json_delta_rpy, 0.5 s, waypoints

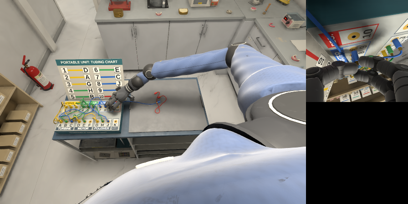R 675 21 97, 13 80 -59, -87 38 32, 0, tips 0 -10 159, 15 12 161, -15 4 160. Base. Head -25 58. Camera 118 -35 905, 47 -22 -85, -43 -90 0

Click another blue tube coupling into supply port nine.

{"arm": {"position": {"x": -1.6, "y": -2.2, "z": -12.7}, "rotation": {"roll": -0.4, "pitch": 0.3, "yaw": 0.0}, "thumb": {"thumb_x": 0.0, "thumb_y": 9.2, "thumb_z": -6.1}, "index": {"index_x": 0.0, "index_y": -9.9, "index_z": -5.2}, "middle": {"middle_x": 0.0, "middle_y": -8.9, "middle_z": -4.2}}, "base": {"forward": -0.1, "left": -0.1, "turn_left": 0.0}, "head": {"pan": 0.1, "tilt": 0.0}}
